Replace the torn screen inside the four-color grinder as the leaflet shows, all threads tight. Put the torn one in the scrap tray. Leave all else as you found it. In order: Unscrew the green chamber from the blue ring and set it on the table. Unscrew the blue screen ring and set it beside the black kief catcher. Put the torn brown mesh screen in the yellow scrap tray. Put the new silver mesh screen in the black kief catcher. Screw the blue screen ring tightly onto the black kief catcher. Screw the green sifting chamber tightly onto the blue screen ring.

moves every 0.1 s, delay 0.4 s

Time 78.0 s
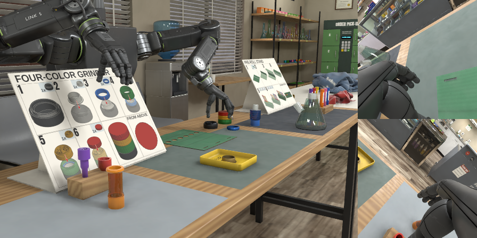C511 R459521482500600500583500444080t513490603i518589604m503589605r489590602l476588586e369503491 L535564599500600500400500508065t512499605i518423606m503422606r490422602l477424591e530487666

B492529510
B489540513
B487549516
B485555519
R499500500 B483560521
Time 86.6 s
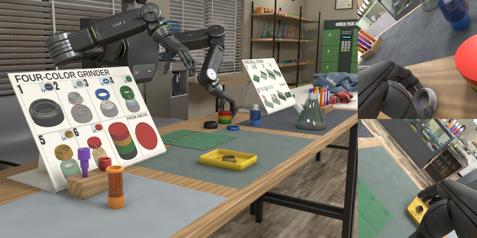C511 R499522560500600500591500458080t513490603i518589604m503589605r489590602l476588586e407503554 L553578682500600500400500494031t513484605i518440605m503440606r490447602l477445592e542487739

L452471460500514500500t500486497i499507499e496472456
L447486455500514501500t501486497i500508499e493471435
L445498453500515501500m501506498e488474423
L447510456500514501500e485486422
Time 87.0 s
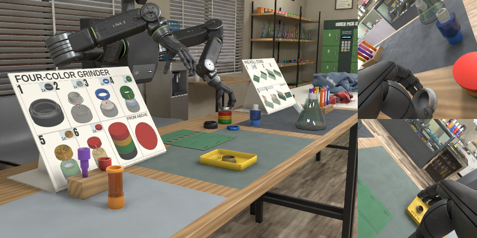C511 R498521560500600500591500458080t513490603i518589604m503589605r489590602l476588586e408503554 L548565677501600500400501505031t513484605i518440605m503440606r490447602l477445592e540477738

L452519461500513500500e487502430
L464525472500512500500e493514448
L477525482499510501500e498519467
L488517492499507501500
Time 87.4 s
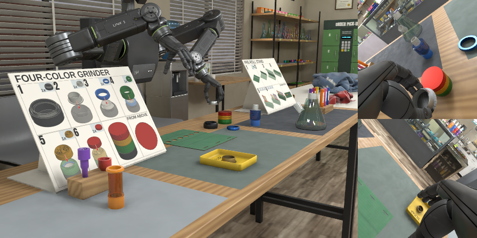C511 R499522559500600500591500458080t513490603i518589604m503589605r489590602l476588586e407503554 L531560661500600500402500522031t512483604i518440606m503440606r490447602l477445592e537469714

L495509498
hold
hold
hold
